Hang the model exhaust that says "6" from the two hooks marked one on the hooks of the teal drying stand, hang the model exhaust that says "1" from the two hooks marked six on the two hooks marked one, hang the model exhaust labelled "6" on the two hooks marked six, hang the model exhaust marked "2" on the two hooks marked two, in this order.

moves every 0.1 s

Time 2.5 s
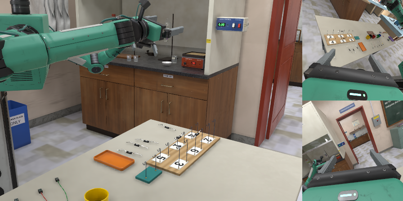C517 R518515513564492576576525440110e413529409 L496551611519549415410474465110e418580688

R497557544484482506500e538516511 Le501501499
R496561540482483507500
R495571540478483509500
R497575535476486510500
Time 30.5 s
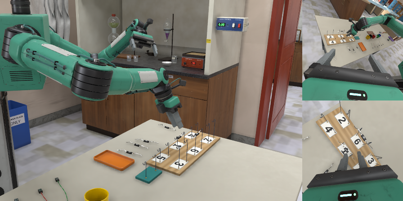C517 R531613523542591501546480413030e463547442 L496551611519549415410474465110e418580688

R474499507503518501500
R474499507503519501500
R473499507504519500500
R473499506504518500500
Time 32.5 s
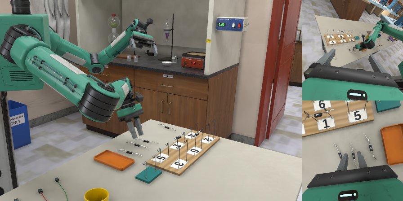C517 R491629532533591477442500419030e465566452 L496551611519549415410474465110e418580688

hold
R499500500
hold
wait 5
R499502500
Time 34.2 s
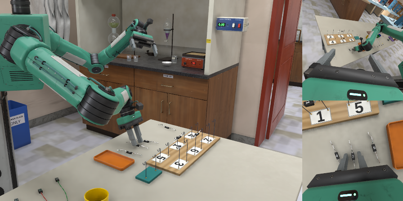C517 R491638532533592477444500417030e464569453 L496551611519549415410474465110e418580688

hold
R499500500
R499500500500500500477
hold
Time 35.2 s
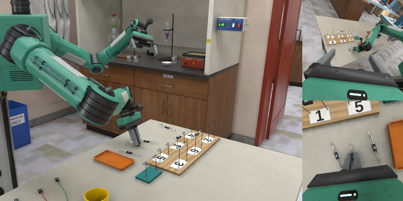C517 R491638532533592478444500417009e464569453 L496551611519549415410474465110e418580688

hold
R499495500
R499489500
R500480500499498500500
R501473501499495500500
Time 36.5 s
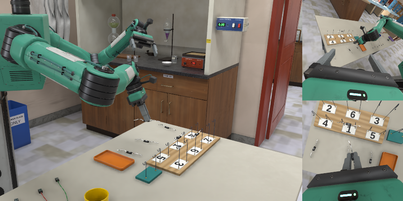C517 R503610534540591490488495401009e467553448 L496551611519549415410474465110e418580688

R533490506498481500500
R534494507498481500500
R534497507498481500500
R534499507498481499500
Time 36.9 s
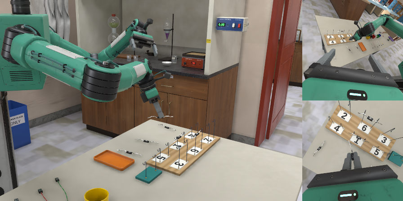C517 R515608537541591497512492401009e468550449 L496551611519549415410474465110e418580688

R534499506499481499500e506494507
R534499506499481499500
R535498506498481499500
R534499507498481499500
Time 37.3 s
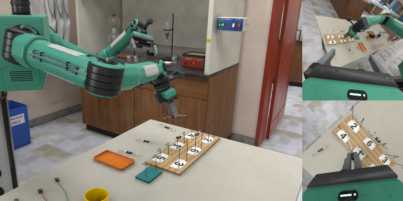C517 R532608540541591507542488410009e470548452 L496551611519549415410474465110e418580688

R533498507499481498500
R533499506499481498500
R534498506499481498500
R533499507499482499500
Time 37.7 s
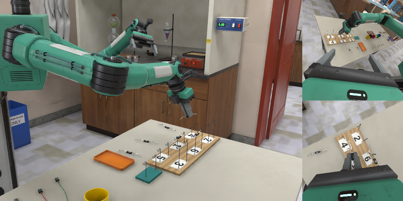C517 R545608543540591515562486423009e473548457 L496551611519549415410474465110e418580688

R533499507499482498500
R531500506499483498500
R529500505499486498500
R525501504499491499500e510500522
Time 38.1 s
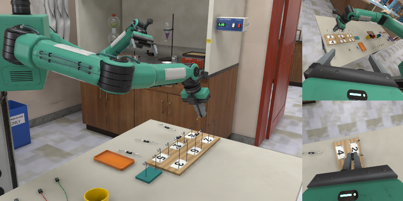C517 R560608545536590523579483441009e477549464 L496551611519549415410474465110e418580688

R519502504
R513503503
R505504501
R501502500
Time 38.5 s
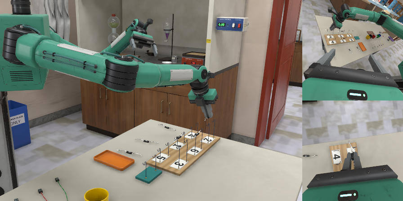C517 R567610547535590525582483446009e480549470 L496551611519549415410474465110e418580688

R499501499
hold
hold
hold
R500501499500499500500
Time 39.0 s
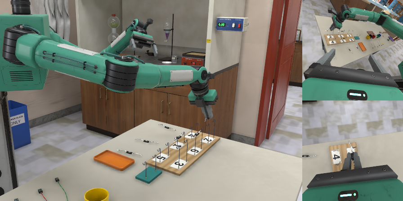C517 R567611547536590525582482446009e479549470 L496551611519549415410474465110e418580688

R502504498
R503508498
R504510497
R503510497
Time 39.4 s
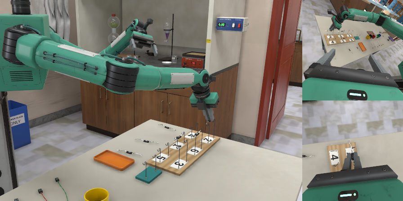C517 R569614546535590525583483446009e480551471 L496551611519549415410474465110e418580688

R500509499
R499506500
R499503501
hold
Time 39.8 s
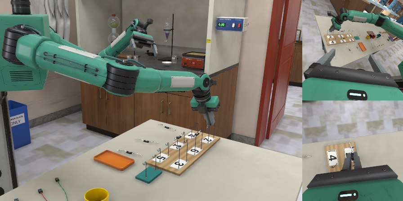C517 R570617546535590525583483446009e480552472 L496551611519549415410474465110e418580688

hold
hold
R498499500
R498500500501500500521
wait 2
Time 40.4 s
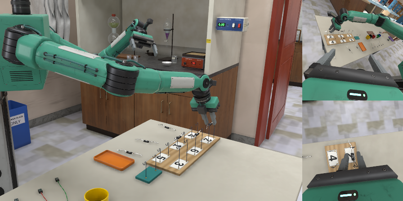C517 R570618546535590526583483446026e479553472 L496551611519549415410474465110e418580688

hold
R499498500
R499494500
R499488500
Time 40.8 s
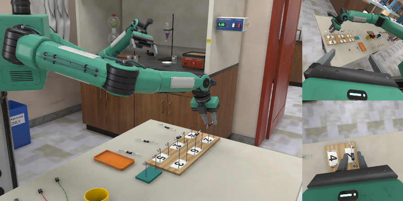C517 R570618546535590526583483446030e479552472 L496551611519549415410474465110e418580688

R497479499
R495470497
R491464494
R488464492
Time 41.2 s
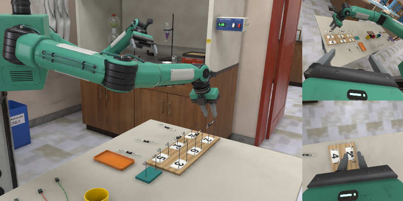C517 R568606544535590526583483446030e479548467 L496551611519549415410474465110e418580688

R488468492
R489475494
R492482496
R495489498
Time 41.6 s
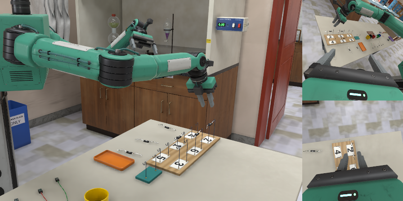C517 R564596542535590526583483446030e477543462 L496551611519549415410474465110e418580688

R497494499
hold
hold
R499499500
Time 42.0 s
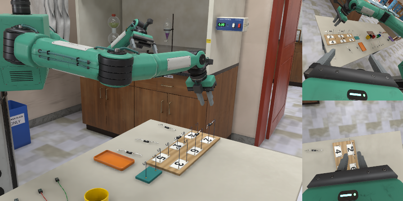C517 R563594541535590526583483446030e477543461 L496551611519549415410474465110e418580688

hold
R499499500
hold
hold
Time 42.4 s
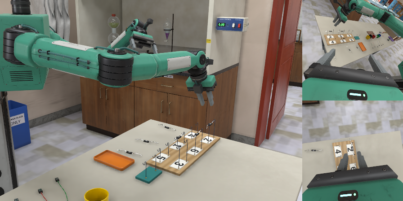C517 R564595541535590526583483446030e477543461 L496551611519549415410474465110e418580688

hold
hold
hold
hold
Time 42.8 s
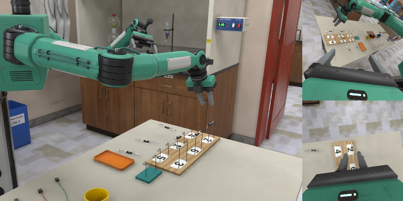C517 R564595541535590526583483446030e477543461 L496551611519549415410474465110e418580688

done
